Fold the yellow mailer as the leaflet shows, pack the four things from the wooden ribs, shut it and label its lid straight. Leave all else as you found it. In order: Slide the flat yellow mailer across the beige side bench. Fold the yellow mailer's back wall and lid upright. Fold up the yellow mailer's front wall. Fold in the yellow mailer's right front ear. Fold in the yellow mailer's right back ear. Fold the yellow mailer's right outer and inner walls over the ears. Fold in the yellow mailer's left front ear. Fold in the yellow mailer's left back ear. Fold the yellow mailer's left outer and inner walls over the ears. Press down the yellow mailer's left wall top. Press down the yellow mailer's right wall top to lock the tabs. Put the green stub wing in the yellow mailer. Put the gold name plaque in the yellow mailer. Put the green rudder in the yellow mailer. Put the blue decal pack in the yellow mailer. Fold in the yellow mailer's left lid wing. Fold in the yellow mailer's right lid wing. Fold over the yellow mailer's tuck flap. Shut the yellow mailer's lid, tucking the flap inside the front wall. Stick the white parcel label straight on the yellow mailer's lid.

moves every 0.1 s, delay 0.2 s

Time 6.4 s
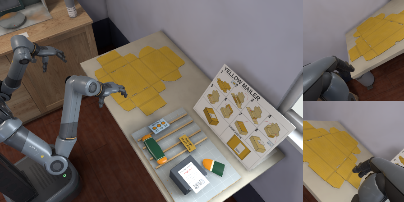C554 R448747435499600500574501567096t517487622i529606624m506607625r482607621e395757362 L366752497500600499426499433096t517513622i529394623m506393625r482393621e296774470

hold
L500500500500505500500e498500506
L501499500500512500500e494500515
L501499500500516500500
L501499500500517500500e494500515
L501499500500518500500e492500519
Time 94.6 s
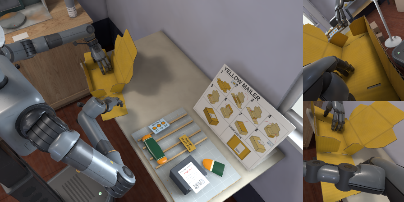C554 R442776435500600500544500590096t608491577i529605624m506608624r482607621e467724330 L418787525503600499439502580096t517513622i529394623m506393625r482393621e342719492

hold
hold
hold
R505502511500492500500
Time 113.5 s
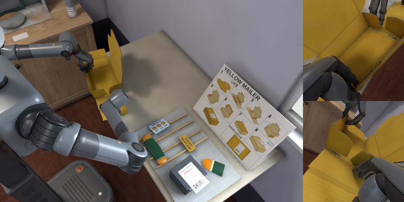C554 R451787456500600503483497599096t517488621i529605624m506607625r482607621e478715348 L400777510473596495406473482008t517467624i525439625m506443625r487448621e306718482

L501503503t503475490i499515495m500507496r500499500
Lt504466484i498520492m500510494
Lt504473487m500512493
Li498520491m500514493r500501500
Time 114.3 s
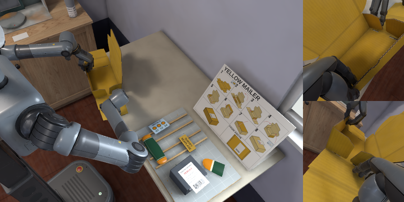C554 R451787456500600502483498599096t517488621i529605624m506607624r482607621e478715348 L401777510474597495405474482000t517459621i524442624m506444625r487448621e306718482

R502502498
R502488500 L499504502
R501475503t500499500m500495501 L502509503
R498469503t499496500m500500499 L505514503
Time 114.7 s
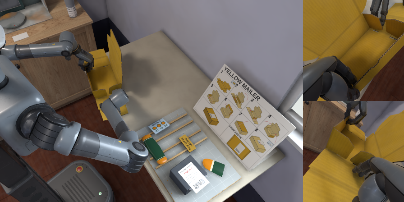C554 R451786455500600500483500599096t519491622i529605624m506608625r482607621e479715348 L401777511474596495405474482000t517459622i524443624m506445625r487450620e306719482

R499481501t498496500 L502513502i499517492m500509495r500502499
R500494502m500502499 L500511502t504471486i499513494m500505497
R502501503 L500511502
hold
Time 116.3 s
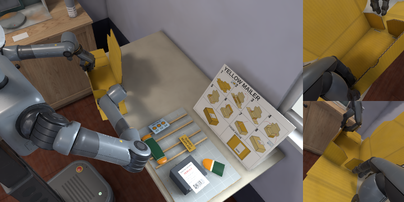C554 R449777452500600503485497599096t517489623i529601625m506604625r482604621e481710347 L403778511475597496405474481000t517462622i524448622m506449622r487452619e308720483

R483510449516501502500t500511500i499492499m500488500r501488500
R484511456515501502500t500509500i499491500m500490500r501490500
R486513460514501502500t500504500i500496500m500495500r500495500
R489522466514499502500t500504500i500496500m500497500r500497500 L499510501499500501500
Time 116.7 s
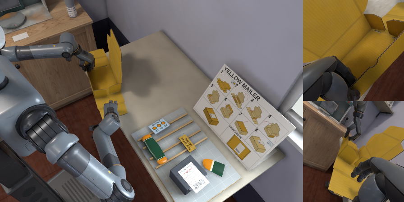C554 R442781431497596528488472595068t517504624i527589625m506588625r484588621e467715315 L403778511477597497405477481000t517462622i524448622m506449622r487452619e306720482

R492532473513498502500r500499500
R495540487510497502500t500501500i500499500
R498541502508496502500t500511499i500494499m500496499e474526511
R497529516505497501500t500501500i500499500m500499500
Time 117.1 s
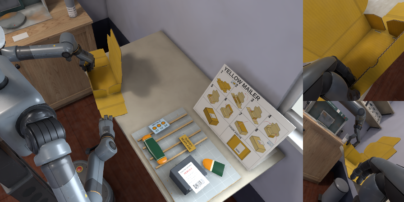C554 R436790417494588547488453587059t517509624i527584625m506584625r484584621e441720297 L403778511477597497405477481000t517462622i524447622m506449622r487452619e306720482

R495514524t500509500i500495500m500498500
R495498525500499500500t500496500i500503500m500502500
R496486523500498501500m500504500
R496473520499497501500m500510501
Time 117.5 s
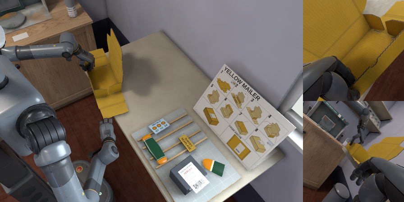C554 R435800424491585552485447583048t517515624i527580625m506577624r484584621e434730304 L403778512477597497405477480000t516462622i524447622m506449622r487452619e306720482

R497466516499496500500m500514501
R500465514497496499500m500511501
R503464513498496499500m500506500
R503465516
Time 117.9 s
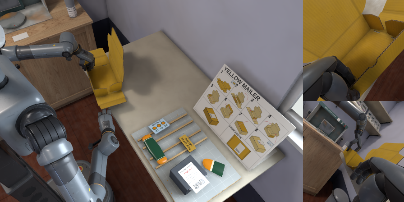C554 R434789431489584553482446582057t517510624i527583624m506585625r484584621e442728306 L402778512477597497405477480000t516462622i524447622m506449622r487452619e306720482

R502467520498499500500
R501469523497499500500m500500499
R501472524m500499500
R501483515499500500500m500498500
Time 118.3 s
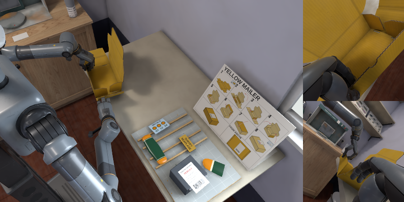C554 R435774438488586550479449583059t517510624i527583624m506588625r484584621e457721310 L402778512477597497405477480000t516462622i524447622m506449622r487452619e306720482

Rm500498500
Rm500498500
hold
R501500502m500499500
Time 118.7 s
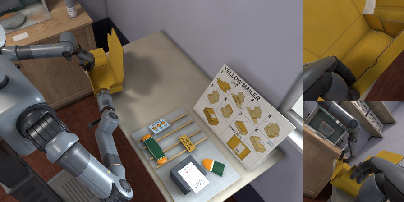C554 R435768442488587549479450584058t517510624i527583624m506585624r484584621e465717316 L403778512477597497405477480000t516462622i524447622m506449622r487452619e306720482

hold
R501498508500499500500
R502493520501496500500
R503489529502495501500
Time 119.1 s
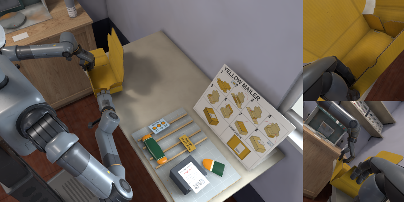C554 R435768443488586549479450584057t517510624i527583624m506584624r484584621e465717316 L403778512477597497405477480000t516462622i524447622m506449622r487452619e306720482

R503490531503496501500
R501493531503497501500
R498496531503499501500
R497499531503500502500
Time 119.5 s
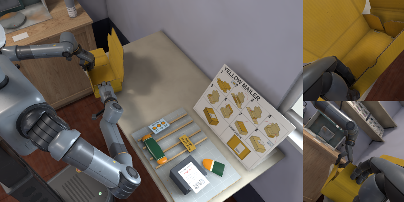C554 R436763455484584551474446580057t517510624i527583624m506583624r484584621e472717326 L403778512477597497405477480000t516462622i524447622m506449622r487452619e306720482

R495503529504500502500m500501501
R494507527505500502500
R493511524505500502500
R494514520m500500499
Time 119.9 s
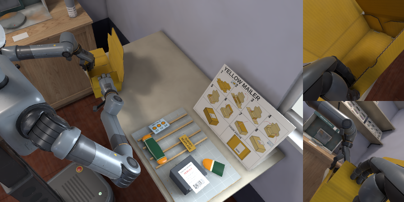C554 R434763467481581556475441577057t517510624i527582624m506584625r484584621e471723338 L403778512477597497405477480000t516462622i524447622m506449622r487452619e306720482

R495517515499501499500i500503500
R496516511494501498500i500503501
R497515509489500496500
R500512506489500496500
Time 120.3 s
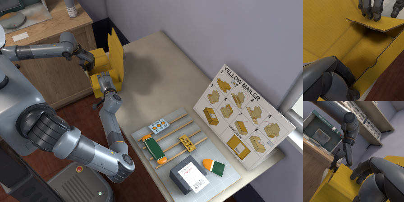C554 R431769475481580557475440576057t517510624i527583624m506584624r484584621e465730344 L403778512477597497405477480000t516462622i524447622m506449622r487452619e306720482

Ri500499500m500500501
Rm500500501
hold
hold
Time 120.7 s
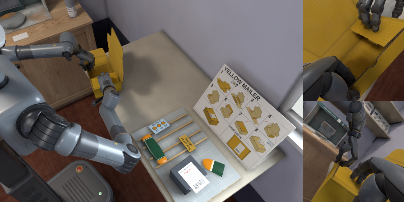C554 R431773476484586548473449582058t517510624i527585625m506585624r484584621e471725351 L403778512477597497405477480000t516462622i524447622m506449622r487452619e306720482

R501504504495499498500t500503500i500499499m500497500r500497500
R501507506490497497500t500509500i499493499m500492500r501492500
R502508507489497496500t500512500i499489500m500500501r501488500
R503508506489497496500t500511500i499488500m500502500r501488500
R502507505490498497500t500499500i500500501m500499500r500495500
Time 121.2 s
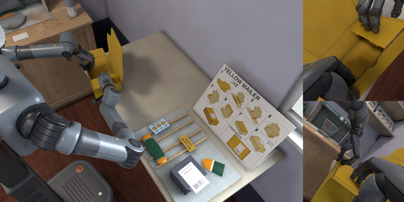C554 R431774477486590542470455584053t517513624i527582624m506583624r484581621e476720357 L403778512477597497405477480000t516462622i524447622m506449622r487452619e306720482

R502508504490499497500t500504499i500499499m500496499r500501500
R502508502491500497500r500503500
R502507500492500497500t500507499i500497499m500496500r500500499
R501507499493500497500t499505500
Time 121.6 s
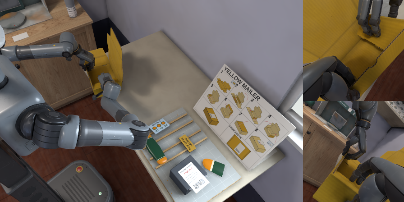C554 R432777478489595528466470589045t517517624i526577625m506581624r485573621e481707368 L403778512477597497405477480000t516462622i524447622m506449622r487452619e306720482

R501506499493500498500i500496500m500497500
Ri500496500r500499500
R501503501498500499500t500503500i500496500m500497500r500500501
hold
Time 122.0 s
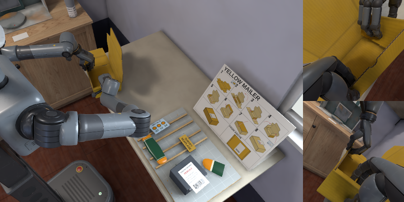C554 R432779477493598518465481592037t517523623i526575624m506577624r485573620e483700374 L402778512477597497405477480000t516462622i524447622m506449622r487452619e306720482

Rt501503499i500496500m500498500
Rr500499500
hold
Rt500502500
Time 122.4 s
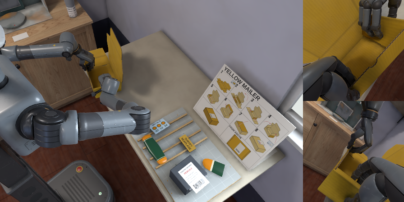C554 R432779477494599516465483592033t517524623i526574624m506575624r485574621e483699376 L402778512477597497405477480000t516462622i524447622m506449622r487452619e306720482

Rr500499500
R501502500501500501500
R501502499502500501500
R502502498504500502500r500499500
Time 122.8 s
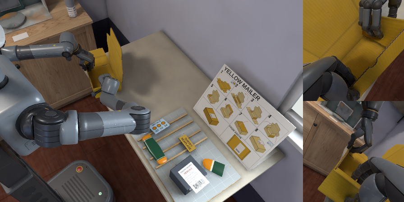C554 R432779477494598516465483592033t517524623i526573624m506575624r485573621e483699376 L402778512477597497405477480000t516462622i524447622m506449622r487452619e306720482

R502502498506500503500t500503500i500496500m500497500
R502502498508500503500t500504500i500496500
R502502498509500503500t500505499i500494499r500498500
R502502498509500504500t500506499i499493499m500496500
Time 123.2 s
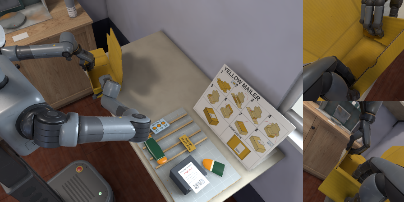C554 R432779476491597523465475590031t517526623i526573625m506574624r485572621e482704370 L403778512477597497405477480000t516462622i524447622m506449622r487452619e306720482

R502502498510500504500t500507498i499492498m500496499
R502502498508500503500t501507499i499492499m500496499r500497499
R502501499504500502500t501508498i499492498m500496498
Rt501508498i499491498m500496499
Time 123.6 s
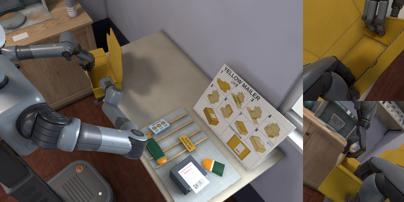C554 R433780475487592536467462586025t517529622i526571624m506571625r485571621e478715360 L403778512477597497405477480000t516462622i524447622m506449622r487452619e306720482

Rt501509498i499491498m500495499
Rt501509498i499491498
Rt501511497i499491498r500498500
Rt501512497i499490498m500496499
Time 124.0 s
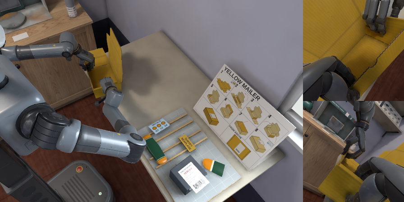C554 R433780475486592537467460586022t517530622i526569624m506570624r485570621e477717358 L403778512477597497405477480000t516462622i524447622m506449622r487452619e306720482

R501499501t501513496i499489497m500495498
Rt501515496i499489497m500495499r500498500
R500499501
Rt502517495i499488497m500495499r500497499
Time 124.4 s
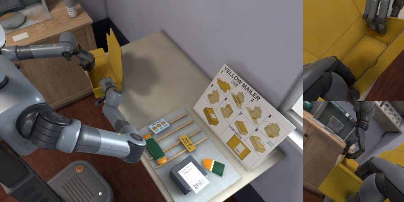C554 R433779475486592537467460586020t517531622i525568624m506568624r485569621e477717358 L403778512477597497405477480000t516462622i524447622m506449622r487452619e306720482

Rt502518494i499487496m500494498
Rt499503500i500496500m500496500r500496500
Rt502517498i499486496m500490498r501487495
hold
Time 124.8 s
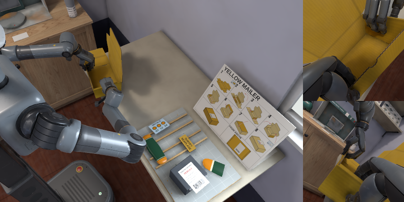C554 R433779475486592537467460586019t517531623i525567624m506567624r486568620e477717358 L403778512477597497405477480000t516462622i524447622m506449622r487452619e306720482

Ri499488496m500492498r501490496
Rt503519495
hold
R501502501
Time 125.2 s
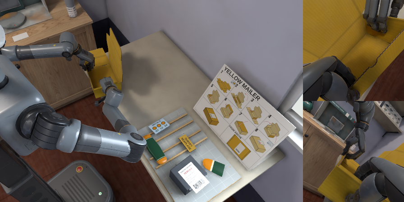C554 R433779475486592537467460586017t516530625i525564624m506564625r486564620e477717358 L403778512477597497405477480000t516462622i524447622m506449622r487452619e306720482

Ri499489496
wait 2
Rt503519494i499491498m500489497r501490498
Rt505526491i499486495m500487494r501487495
hold
Ri499487495
Rt504527491
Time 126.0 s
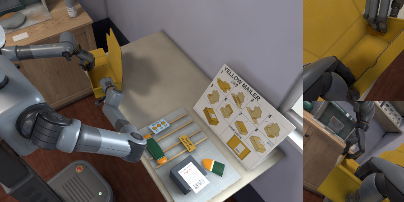C554 R433779475486592537467460586016t516531625i525564624m506563625r486563620e478717358 L403778512477597497405477480000t516462622i524447622m506449622r487452619e306720482

Rr501489495
hold
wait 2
R500502502495501498500
R499502503489501496500
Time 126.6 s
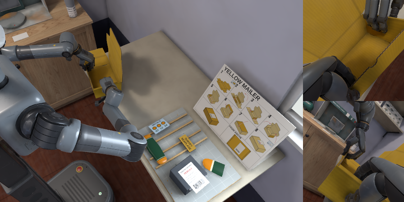C554 R433779475486592537466461585015t517531625i525562624m506562625r486562620e478716358 L403778512477597497405477480000t516462622i524447622m506449622r487452619e306720482

R499503504486501495500
R499504504485501495500
R499505503485501494500
R499505502486501494500
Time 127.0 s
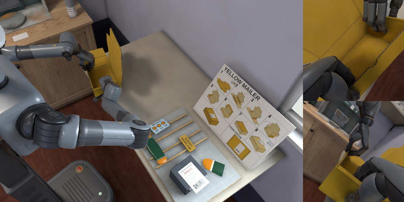C554 R433779475491597524465474590014t517530625i525561623m506561624r486560618e482705368 L403778512477597497405477480000t516462622i524447622m506449622r487452619e306720482

R500506501490501497500
hold
hold
hold
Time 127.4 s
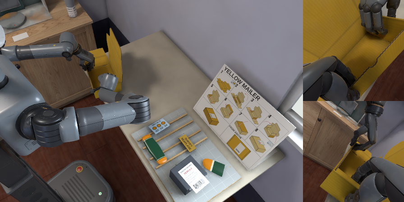C554 R432779476498600506464494593013t516529625i525559622m506559622r486557617e483690383 L403778512477597497405477480000t516462622i524447622m506449622r487452619e306720482

Rt505532488i499487494m500488493r501488493
Rt505533487
hold
Rr501489495
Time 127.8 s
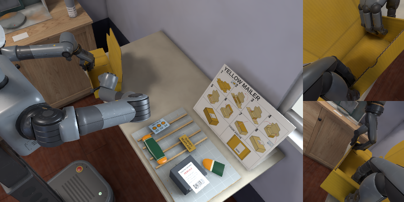C554 R432779476498600506464494593013t517529625i525558622m506559622r486557617e483690383 L403778512477597497405477480000t516462622i524447622m506449622r487452619e306720482

hold
hold
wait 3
R502504498505501502500
R502504497511501505500
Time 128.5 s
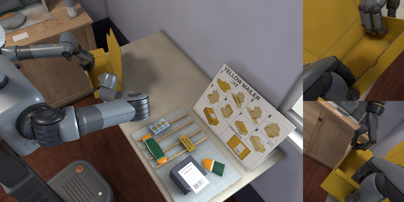C554 R432779476498600505464495593012t517529625i525558621m506558621r486556616e483689383 L403778512477597497405477480000t516462622i524447622m506449622r487452619e306720482

R503504497514501506500
R503504497514501506500
R503504498514501506500
R503504498514501506500
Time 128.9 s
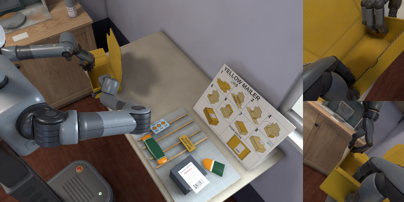C554 R432779475493598518464481591012t517529625i525558622m506558621r486557617e483700373 L403778512477597497405477480000t516462622i524447622m506449622r487452619e306720482

R503504499
R503504501504501502500
hold
hold
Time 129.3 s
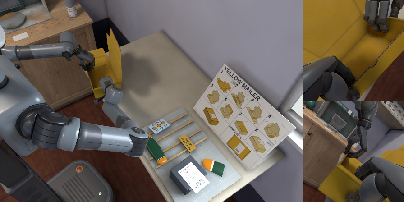C554 R432779474487594533466465587013t517531624i525560623m506560622r486559618e480713361 L403778512477597497405477480000t516462622i524447622m506449622r487452619e306720482

Rt501516496i499491498m500489496r501489496
Rt504528490i499487494m500487493r501488494
hold
Ri499487494
Rt504528491m500488493
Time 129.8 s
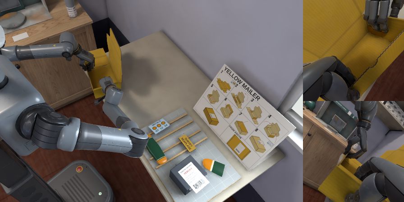C554 R432779475486593533465464587013t517530625i525560623m506559623r486559618e479713361 L403778512477597497405477480000t516462622i524447622m506449622r487452619e306720482

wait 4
R501504503496502498500
R500504504490501496500
R500505505488501495500
R500506504487501495500
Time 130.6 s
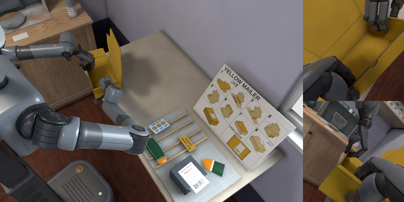C554 R432779475488594531465467588012t517530625i525560623m506559623r486559618e480711363 L403778512477597497405477480000t516462622i524447622m506449622r487452619e306720482

R500506503487501495500
R500507503488501495500e497467534
R501507502492501497500
hold
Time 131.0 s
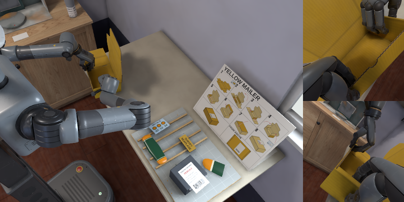C554 R432779475497599510463489592011t517529625i525557621m506557621r487556616e483695378 L403778512477597497405477480000t516462622i524447622m506449622r487452619e306720482

hold
Rt502521494i499489496m500489494r501489494
Rt505532488i499487494m500488493r501488493
hold
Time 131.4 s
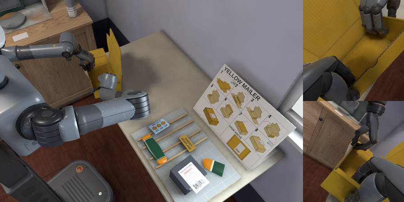C554 R432780475498600505463495593011t517529625i524556621m506556620r487555616e483688385 L403778512478597497405477480000t516462622i524447622m506449622r487452619e306720482

Ri499489494r501490494
hold
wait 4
R502506499506502503500
R503506498511502505500
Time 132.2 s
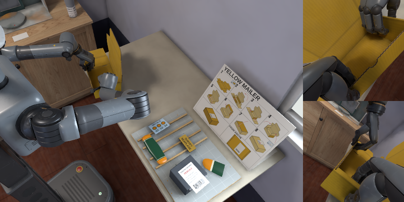C554 R432780476499600505463495593010t517529625i524555620m506556620r487554615e482688385 L403778512478597497405477480000t516462622i524447622m506449622r487452619e306720482

R503505497513501506500
R503506498514501506500
R503506498515501506500
R504506498514501506500
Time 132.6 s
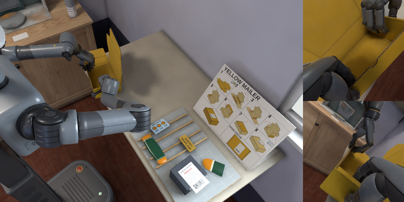C554 R432780475493598517464482591010t517529625i524556620m506556620r487555615e483698375 L403778512477597497405477480000t516462622i524447622m506449622r487452619e306720482

R504506499510502504500
R503506501505502502500
hold
hold
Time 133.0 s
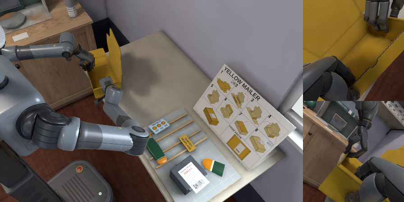C554 R432779475487593533465464587011t517531624i525558621m506558621r486558617e480713362 L403778512477597497405477480000t516462622i524447622m506449622r487452619e306720482

Rt504525492i499487494m500488493r501488494
Rt504527491
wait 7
R501506503496501499500
R500506504490501496500
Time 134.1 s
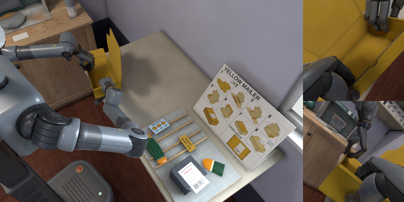C554 R432779475487593534466464587011t517530624i525558622m506558622r486558617e479713361 L403778512478597497405477480000t516462622i524447622m506449622r487452619e306720482

R500507505488501495500
R500507504487502496500
R500508504487502496500
R500509503487501495500
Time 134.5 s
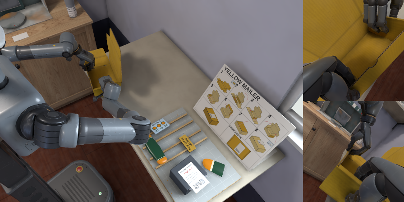C554 R432780475492597522464477590010t517530624i524557621m506557621r487556616e483702371 L403778512477597497405477480000t516462622i524447622m506449622r487452619e306720482

R501509501492501497500
hold
R502508500
hold
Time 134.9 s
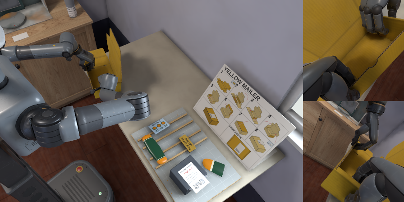C554 R432780475498600506463494593009t517529625i524555620m506555619r487553615e483688384 L403778512478597497405477480000t516462622i524447622m506449622r487452619e306720482

Rt502519495i499489495m500489493r501489494
Rt504530489i499488493m500488492r501489493
hold
Rt505531489i499489494m500490493
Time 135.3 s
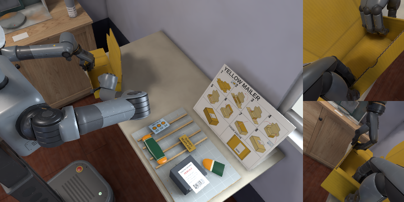C554 R432780475498600505464494593009t517529625i524555620m506555619r487553615e482688385 L403778512478597497405477480000t516462622i524447622m506449622r487452619e306720482

hold
hold
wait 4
R502507498506501503500
R503507498511501505500
